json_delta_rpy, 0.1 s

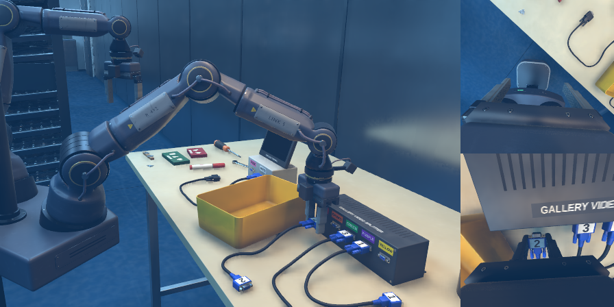R 346 -690 48, 0 0 -100, -57 -82 0, 33. L 377 -31 290, 0 0 -100, 0 -100 0, 110. Camera -593 -994 522, 82 49 -29, 51 -86 1

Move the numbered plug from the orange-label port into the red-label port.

{"right": {"position": {"x": 4.8, "y": 4.3, "z": -0.6}, "grip": 0.20}}
